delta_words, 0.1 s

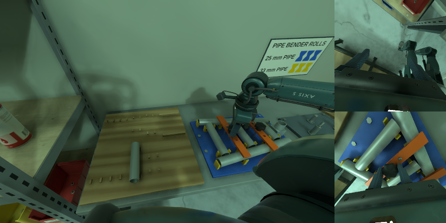R 269 399 360, 0 100 0, 37 0 93, 40. L -454 304 -99, 0 100 0, 88 0 48, 110. Base. Head -24 40. Camera 479, 0 64 77, 100 0 0

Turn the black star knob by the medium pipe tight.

R near 1 cw 29 close 8 L right 0 B500500500
